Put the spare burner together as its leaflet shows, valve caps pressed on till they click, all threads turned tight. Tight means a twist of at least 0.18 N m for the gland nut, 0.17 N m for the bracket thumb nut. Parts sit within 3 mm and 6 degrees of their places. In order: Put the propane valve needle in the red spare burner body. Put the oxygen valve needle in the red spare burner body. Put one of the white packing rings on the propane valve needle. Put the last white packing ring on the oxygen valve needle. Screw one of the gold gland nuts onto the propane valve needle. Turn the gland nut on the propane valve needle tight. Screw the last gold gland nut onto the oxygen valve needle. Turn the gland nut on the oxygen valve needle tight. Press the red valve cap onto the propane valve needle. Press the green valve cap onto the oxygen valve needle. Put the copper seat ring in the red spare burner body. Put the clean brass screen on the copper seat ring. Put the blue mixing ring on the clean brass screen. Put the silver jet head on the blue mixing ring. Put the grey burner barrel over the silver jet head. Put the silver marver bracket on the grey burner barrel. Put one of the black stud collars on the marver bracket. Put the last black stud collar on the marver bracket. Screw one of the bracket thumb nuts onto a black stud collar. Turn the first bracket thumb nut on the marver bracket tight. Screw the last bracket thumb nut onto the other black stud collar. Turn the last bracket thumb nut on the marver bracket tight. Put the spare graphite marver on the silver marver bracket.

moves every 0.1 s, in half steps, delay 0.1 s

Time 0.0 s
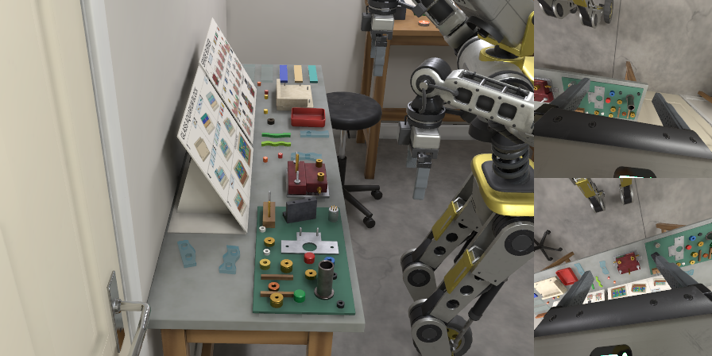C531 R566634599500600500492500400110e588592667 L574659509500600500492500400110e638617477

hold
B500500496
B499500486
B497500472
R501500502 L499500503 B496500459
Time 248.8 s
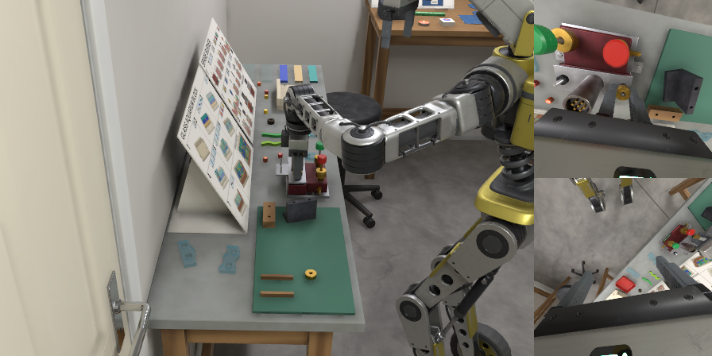C531 R586634644500600500438500421110e642592688 L521707591500600500463500407022e550651526

L498500501502608499500
L498500501500608500500
L498500501500608500500
L498500501502610499500
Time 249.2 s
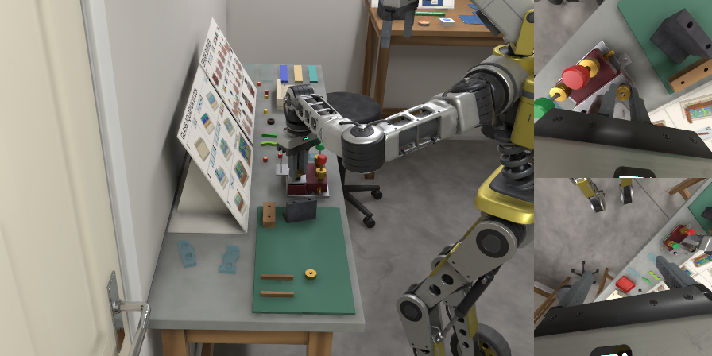C531 R586634644500600500438500421110e642592688 L521707591500600499407500462022e550650526

L498500501502610499500e499490498
L498500501502608499500
L498500501500608500500
L498500501500610500500
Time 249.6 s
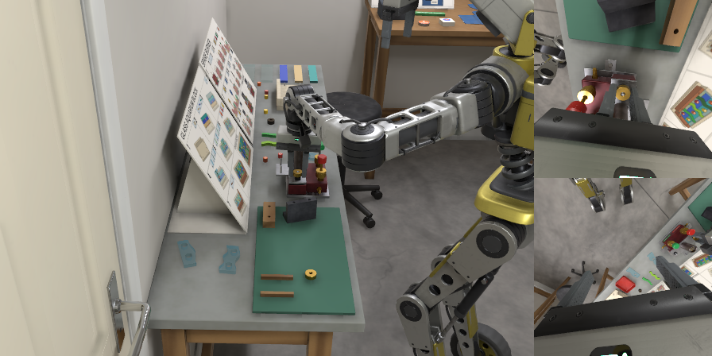C531 R586634644500600500438500421110e642592688 L521707591500600500405500532022e550649525

L498500501500610500500
L498500501500608500500
L498500501500608500500
L498500501502610499500
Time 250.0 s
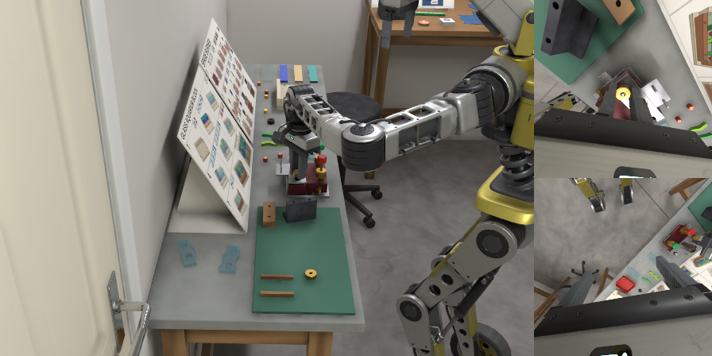C531 R586634644500600500438500421110e642592688 L521707591500600500457500590022e550650526

L498500501502610499500
L498500501500608500500
L498500501501608502500e500494500
L498500501503608501500
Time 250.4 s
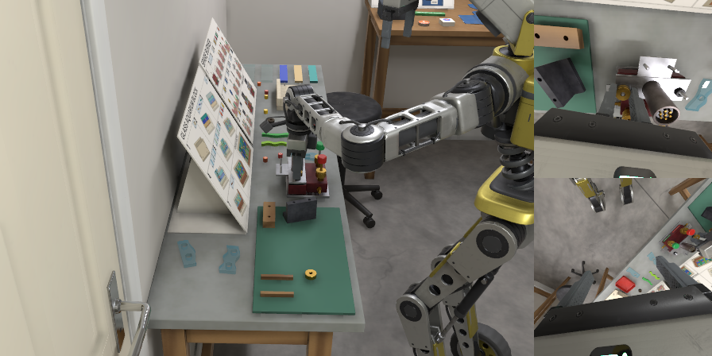C531 R586634644500600500438500421110e642592688 L521707591500600500536500593022e550649526

L498500501502602499500
L498500501500564500500
L498500501500524500500
hold
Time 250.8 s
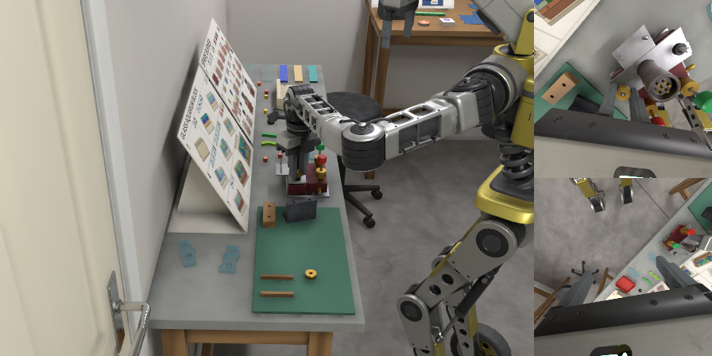C531 R586634644500600500438500421110e641591688 L521707592500600500582500558022e550649526

hold
L498500501500498500510
L498500501500498500509
hold
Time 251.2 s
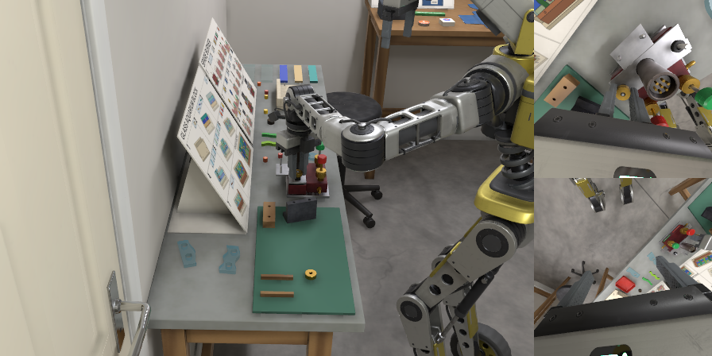C531 R586634644500600500438500421110e641591688 L521707592500600500582500557031e550649526

L502500499500500500500
L502500499500492500500
L500500500500456500500
L500500500500416500500
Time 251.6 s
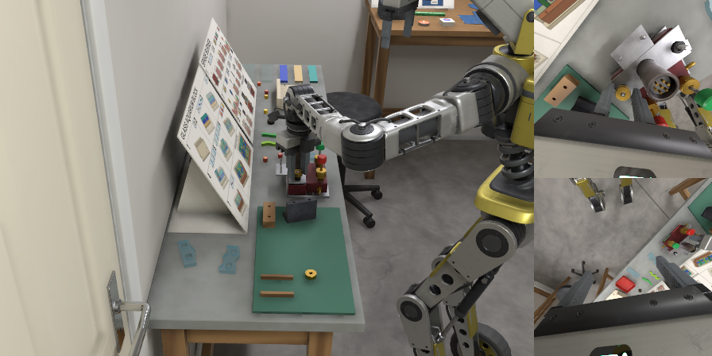C531 R586634644500600500438500421110e641591688 L521707592500600500578500562031e550649526

L500502500500394500500
L500502500500390500500e499494498
L500500500500392500500
L500498500500392500500
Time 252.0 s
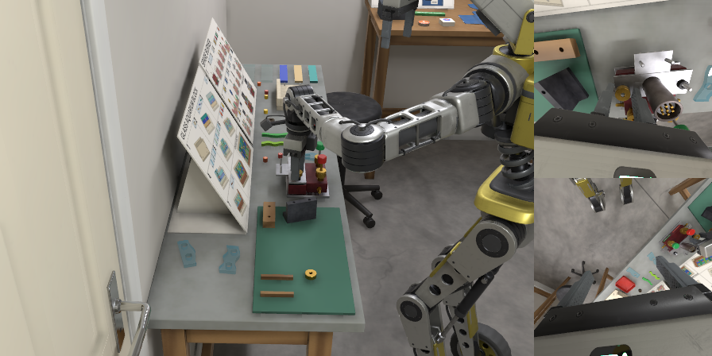C531 R586634644500600500438500421110e642592688 L521707592500600500504500600031e550649525

L502500499500392500500
L500500500500390500500
L500500500500390500500
L500500500500392500500
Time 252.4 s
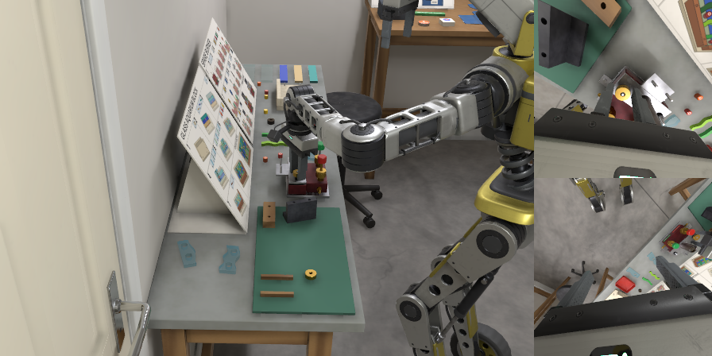C531 R586634644500600500438500421110e642592688 L521707592500600500430500571031e550650525

L500500500500392500500
L500500500500392500500
L500500500499392498500e499498503
L500500500499390498500
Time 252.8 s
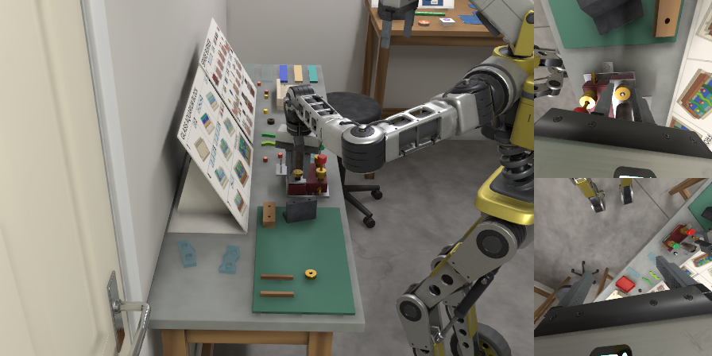C531 R586634644500600500438500421110e642592688 L521707592500600500400500509031e550650525

L500500500500390500500
L500500500500392500500
L500500500500392500500
L500500500500390500500
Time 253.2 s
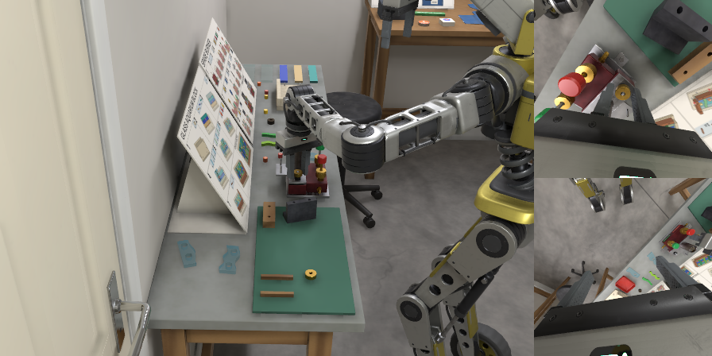C531 R586634644500600500438500421110e641592688 L521707592500600500424500434031e550651525

L500500500500390500500e498494501
L500500500500392500500
L500500500500392500500
L500500500500392500500
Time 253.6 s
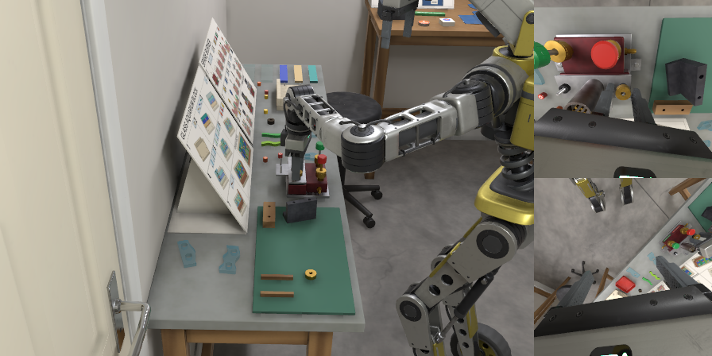C531 R586634644500600500438500421110e642592688 L521707592500600500505500400031e550650525

L500500500500390500500
L500500500500390500500
L500500500500392500500
L500500500500392500500
